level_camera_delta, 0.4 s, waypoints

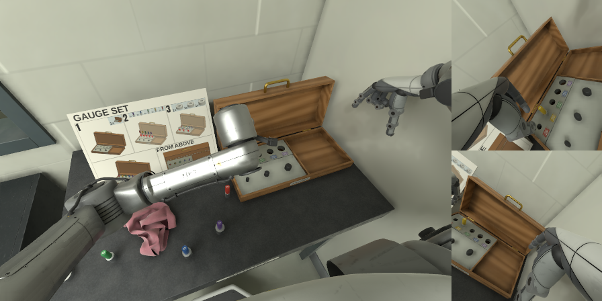R 401 387 436, 0 100 -1, -31 1 95, 74, tips 9 -10 133, 17 112 134, 7 47 80, -11 43 72. L 55 501 429, 1 100 5, -19 5 -98, 10, tips 16 -32 134, 17 -69 136, 7 -47 80, -11 -44 71. Base. Head -18 50. Camera 665, 0 77 63, 100 1 0

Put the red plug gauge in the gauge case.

R496495493501500500499t500500500i501500500m500500500r500500500 L496496493501500500500t500500500i500501500m500500500r500500500 B435568505
